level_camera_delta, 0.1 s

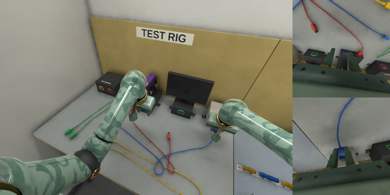R 327 542 392, 15 93 33, -90 -1 44, 20. L -10 461 432, 14 94 30, -90 0 43, 38. Base. Head 25 41. Camera 598, 0 66 75, 100 0 0

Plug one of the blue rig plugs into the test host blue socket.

R505502509501500499480 L500500500 B500500500
